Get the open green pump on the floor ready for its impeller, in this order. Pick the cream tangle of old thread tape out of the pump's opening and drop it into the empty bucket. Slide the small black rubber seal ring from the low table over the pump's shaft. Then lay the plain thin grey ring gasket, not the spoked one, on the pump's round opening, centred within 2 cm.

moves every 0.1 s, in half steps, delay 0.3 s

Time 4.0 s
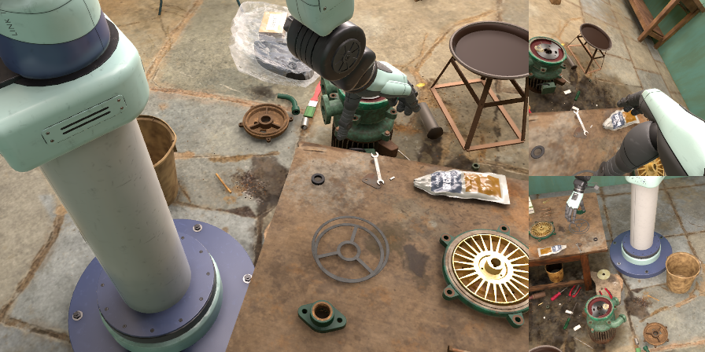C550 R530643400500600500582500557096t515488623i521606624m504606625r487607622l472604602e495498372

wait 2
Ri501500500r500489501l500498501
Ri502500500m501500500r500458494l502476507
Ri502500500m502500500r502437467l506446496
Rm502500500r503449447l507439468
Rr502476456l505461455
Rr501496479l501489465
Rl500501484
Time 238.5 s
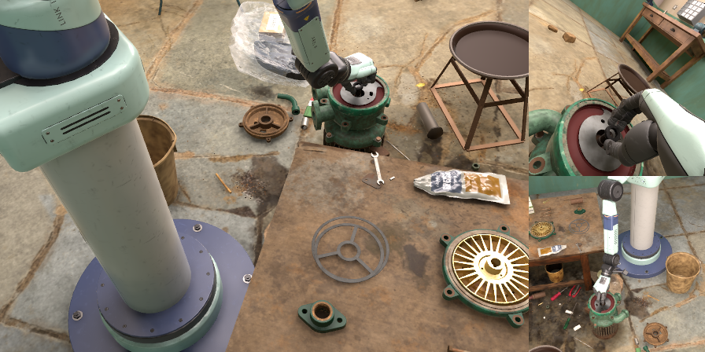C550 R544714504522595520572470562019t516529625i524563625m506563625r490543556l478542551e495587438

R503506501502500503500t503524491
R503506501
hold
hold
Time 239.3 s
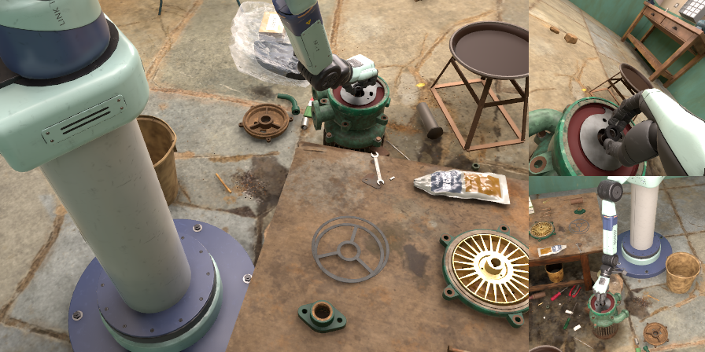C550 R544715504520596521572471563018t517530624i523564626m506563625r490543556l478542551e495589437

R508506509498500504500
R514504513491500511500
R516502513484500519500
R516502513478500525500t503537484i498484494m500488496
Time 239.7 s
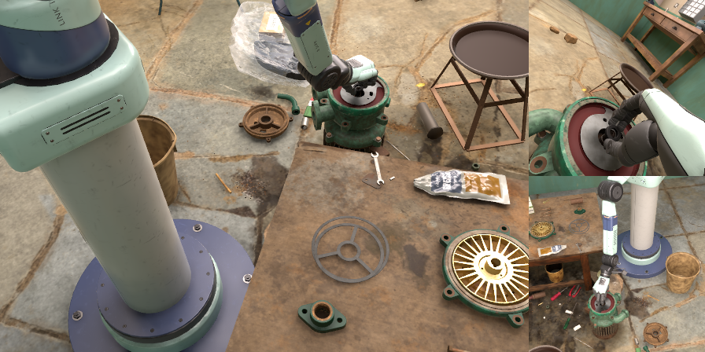C550 R544716504520596521572471562018t516529624i523563626m506562624r490543556l478542551e495589437

R514502510477500526500m500491496
R513502508475498527500
R510502508478498525500t503540483i499488496m500493498
R504500502
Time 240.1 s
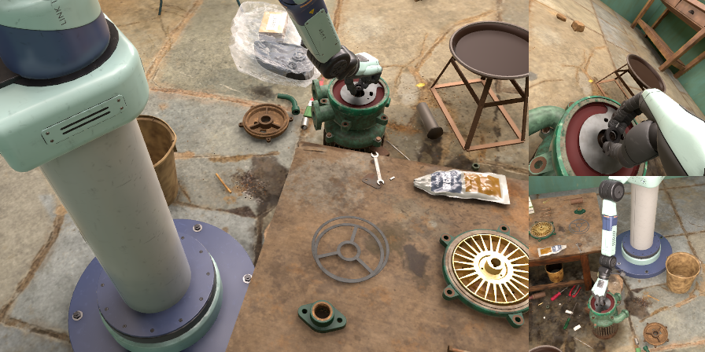C550 R545716505508599512575486565018t516525625i523559624m506558623r490543556l478542551e494587440

R498500497
R494500495502502496500
R494500495504500495500t504539483i497485494m500489495
R495500496504500495500m500487493
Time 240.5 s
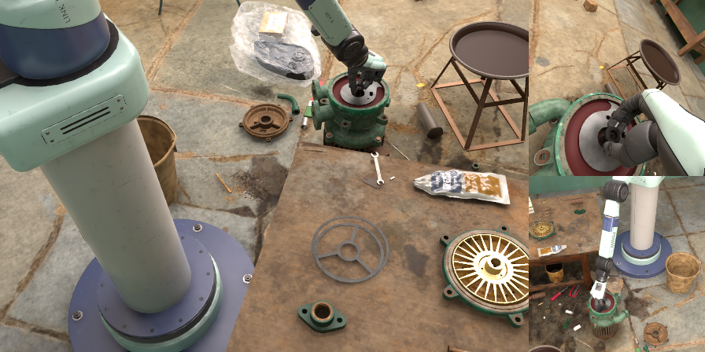C550 R545716505495600500575503566018t515527625i524560625m506560624r490543556l478542551e491585446

Rt504536484i496482493m499485493
hold
hold
hold
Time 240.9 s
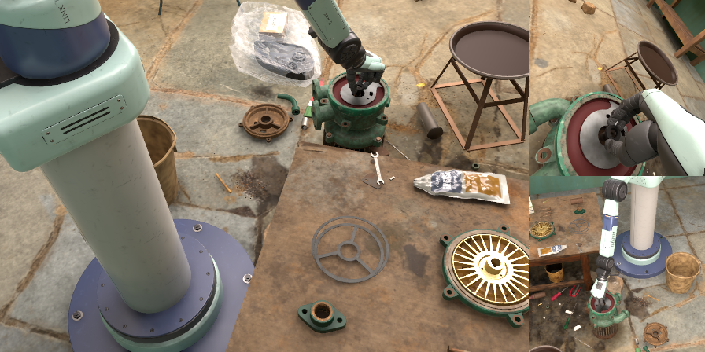C550 R545715504498600502575500566018t514530624i525563626m507564626r490543556l478542551e493583445

R498506497503500501500
R495512493507500500500t506534484i497480492m500483492
R494514492516500501500
R494514492520500501500
R494512492515500494500
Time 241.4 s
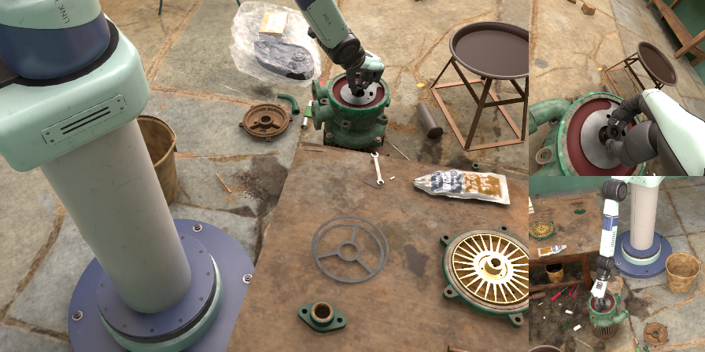C550 R544716504498600503575500566017t514531624i524563626m506564626r490543556l478542551e493583445

R491510494507502485500e503520476
R492510498495500489500e489500522
R493510500487500495500e480488548
R496508501489500505500t506533485i494479491
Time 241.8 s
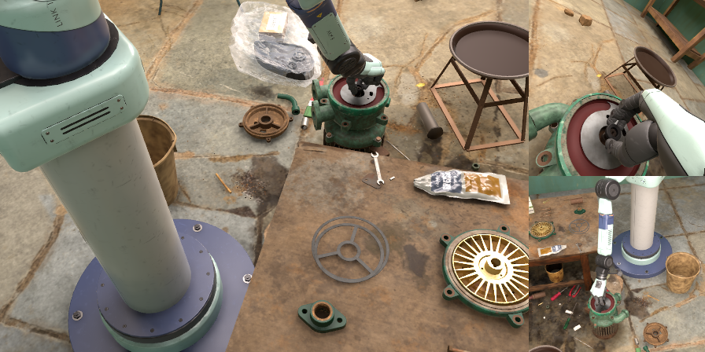C550 R544716504499599513575492565017t515531624i526563626m507564625r490543556l478542551e497588433

R497506499496500508500
R500502500501500509500
R500498500
R501498502499500503500
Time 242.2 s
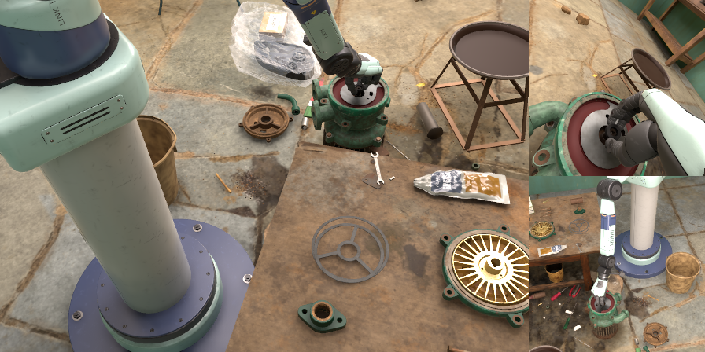C550 R544716504505600508575491565017t515531624i526563626m507564625r490543556l478542551e496586438

hold
hold
R500498500
hold
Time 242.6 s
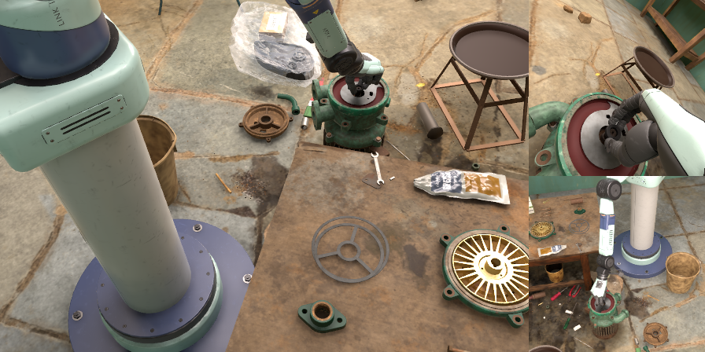C550 R544716504501600509575494565018t516531624i523564626m507564625r490543556l478542551e496586437

hold
Rt504526490i498484495m499488495
Rt501509498i499494499m500496499
Rt500499500i500501500m500501500
Rt500497500i499503500m500503500
Rt500496499i499505499m500505499
Rt500495500i500505500m500505500r500498504l500498504
Rt500497500i500503499l500499503
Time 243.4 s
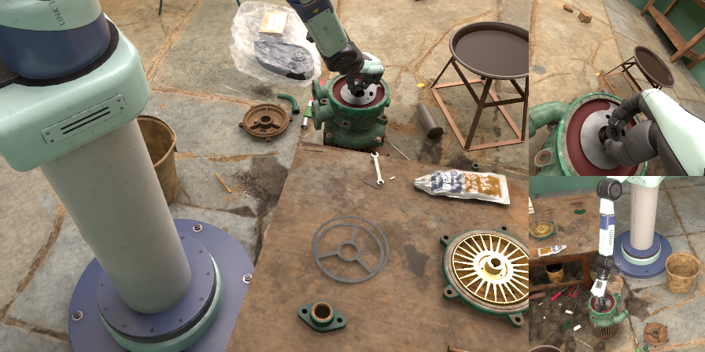C550 R544716504501600509575494565020t516529624i524565626m507565626r490543556l478542551e496586437

Ri501500500m499500500r500498507l501498506
Rr500500504l501500503
Rm500499500r500500504l500500503
Ri500499500l500500502
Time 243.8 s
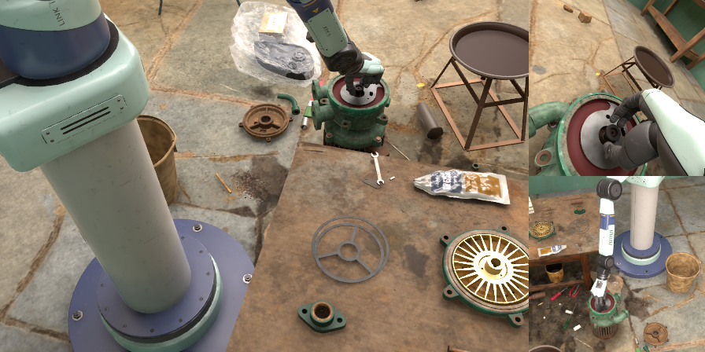C550 R544716504501600509575494565030t515524624i523570626m507570625r490542559l478540553e496586437

R500490500r500500502
R500482500r500500502
R500480500496500501500l501500501
R498486501491500501500r500499501
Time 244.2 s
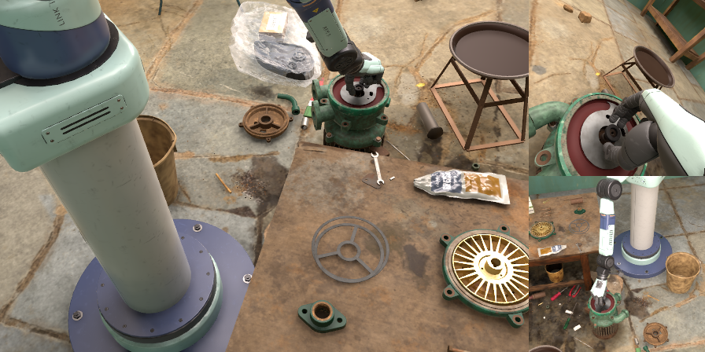C550 R544716504501600509575494565030t515524624i524569626m506569625r490541564l478540557e496586437

R497490502487500502500
R499492503486500500500l500499501
R499494503487500502500
R501494502488500501500
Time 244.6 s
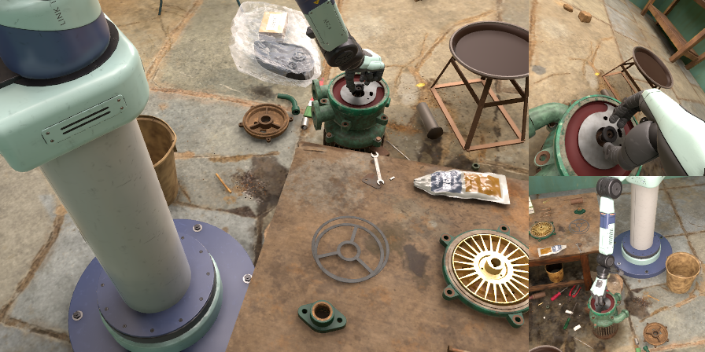C550 R544713504500600506575495566030t515524624i524569625m507569625r490541566l479540559e497581440

R501496502
hold
hold
Rt500504500i500495500m500495500
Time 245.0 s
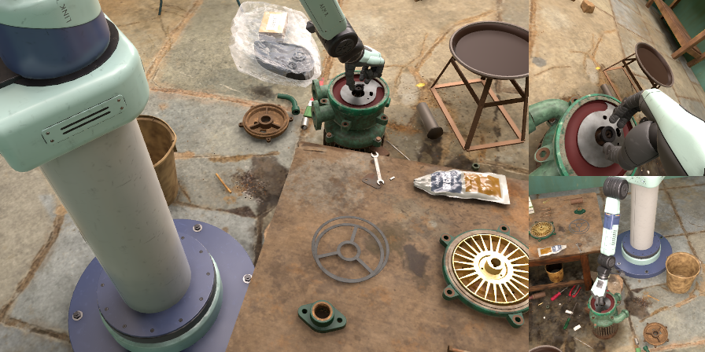C550 R544712504500600499576501566030t515524624i524569625m507569625r490540566l478539560e492578449

hold
Ri500495500m500495500
Rt499503500i500494500m500495500
Rt499503500i500495500m500495500
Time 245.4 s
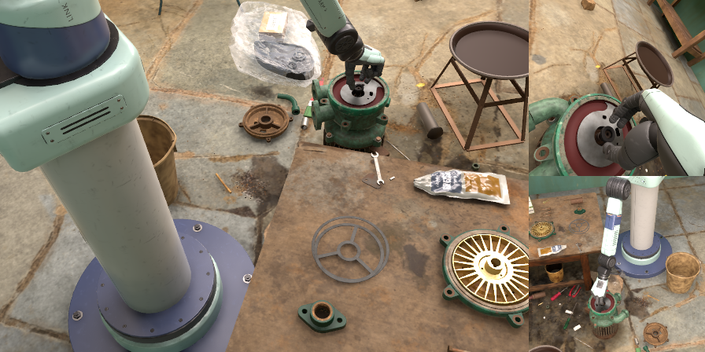C550 R544712504500600497575502566028t515525624i524568626m507568625r490540566l478539560e491577451

Rt500503501i500494500m500495500
Rt500503501i500495500m500494500
Rt500504500
Rt500506500
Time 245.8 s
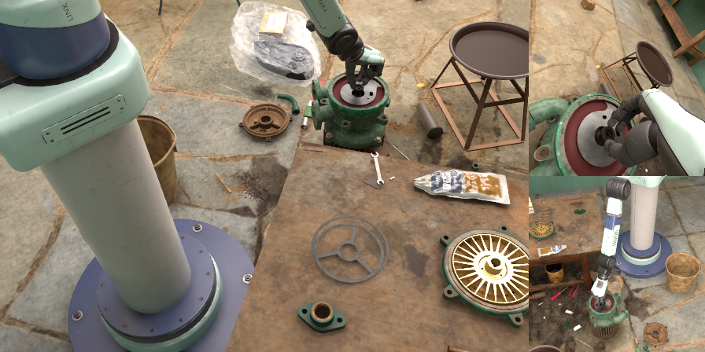C550 R544712504500600497575502566016t515529624i524560626m507561626r490540566l478539560e491577451

Rt500504499i500498499m500499499
Rt501509497i499496498m499496498r500500499l501501499
Rt500503500i500501500m499500500r500500501l501500500
Ri500502501m500501501r500500501
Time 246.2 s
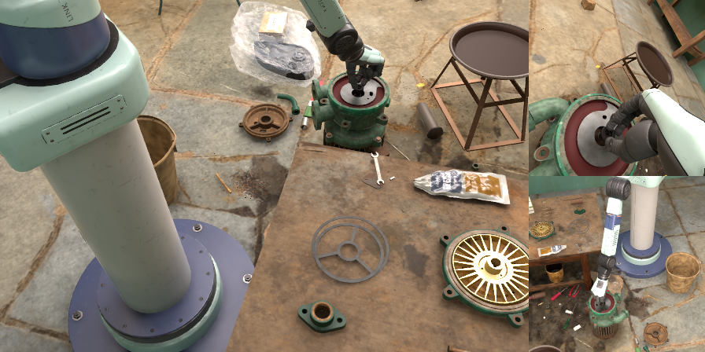C550 R544712504500600497575502566006t515534625i524556626m507556626r490540566l478539560e491577451

hold
hold
hold
R500504500
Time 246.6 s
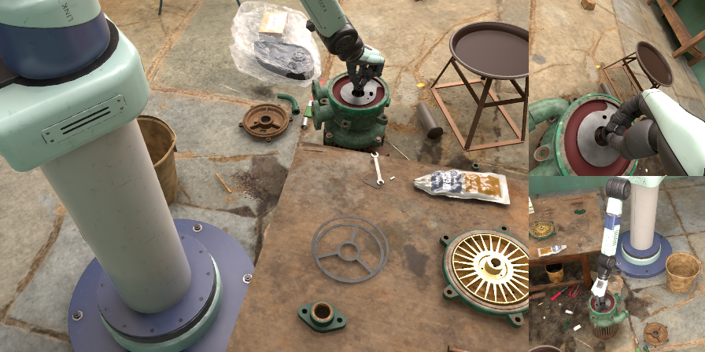C550 R544712504500600497575502566001t515539624i524555625m506555625r490540566l479539560e491577451

R499510498
R498514497
R498516497499500503500
R497516495501500504500
R493522493
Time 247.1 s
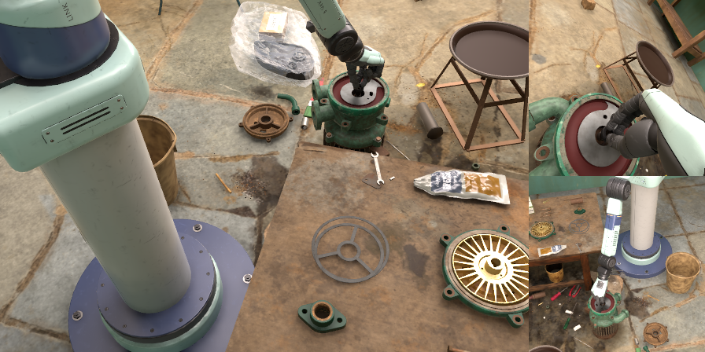C550 R544713504500600497575502566002t515539625i524556626m506555626r490540567l479539560e490578451

R490526490499500506500
R488530489
R486532487493500505500
R485534489491500501500t500501499i501503501m500502501
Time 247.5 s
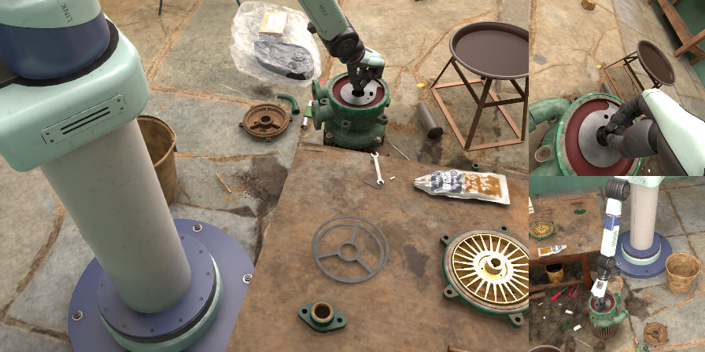C550 R544713504499600498576502565001t515538625i523554625m506554625r490540567l479539560e491580450

R485534489493498497500m500503501
R483534485499498496500
R483534483506498501500t501503499i501505502m501504502
R486532483508500509500
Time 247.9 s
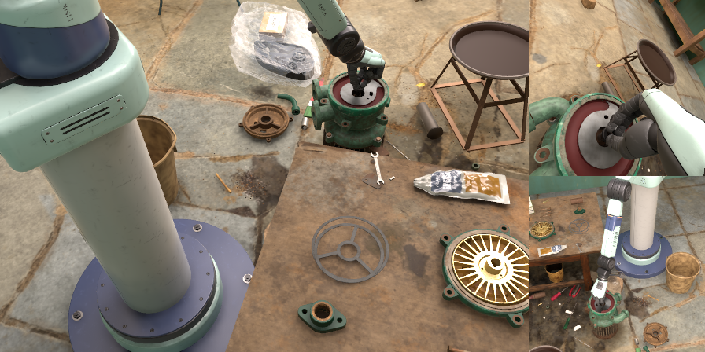C550 R545714505499600497576503565001t515537625i523553624m506554624r490540567l479539560e489580451

R490532485503500515500
R489532488495500518500t501506498i500501500m500499500r500500498l500500499
R488534489487498514500t501510497i499498499m500497499r500500497l500500497
R484532491484498509500l501500497
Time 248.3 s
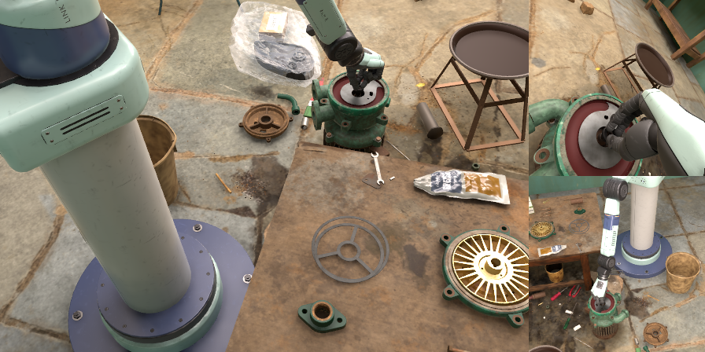C550 R544714504500600502576499566002t515537624i524554625m506555624r490540567l479539560e492581447

R482530491484500499500t501514495i499497499m499497499r500500497
R482530488487500492500r500500497l501501497
R483530485496500491500
R484530484502500496500r500500497l500500498
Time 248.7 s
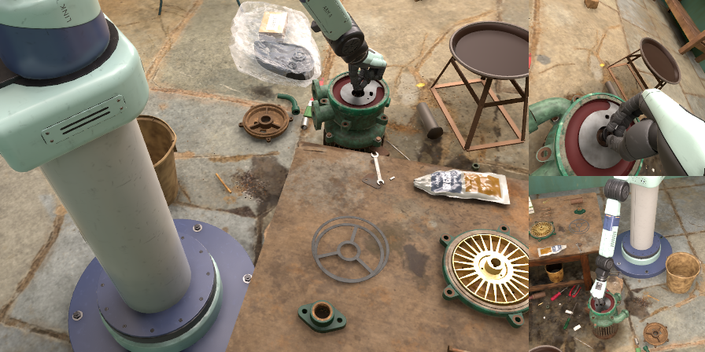C550 R545714505494600497575506566001t514536624i523553624m506552623r490540564l479539557e491582448

R486528483504500502500r500500497l500500498
R490528485500498507500
R493520490500498507500t503514496i499496500r500501497l500501498
R495512493m500499500
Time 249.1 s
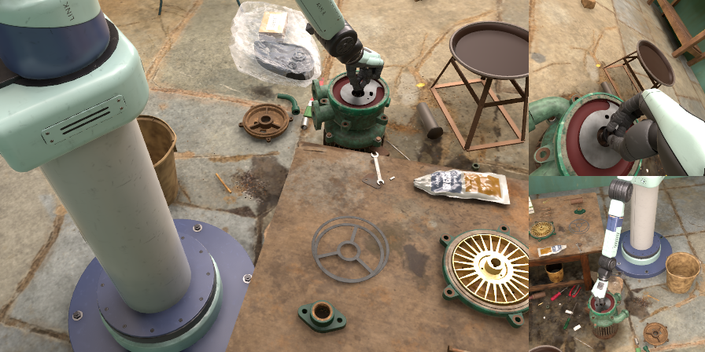C550 R544714505500600497576502565000t513537624i523554623m505551623r490540560l479539554e488581453

R495512493498500501500l500501499
R494512495t503512496i499497499m501500500r500501499l500501499
Rt503508497i500498499m501502501
Rt502506498i500499500m500503501r499502499
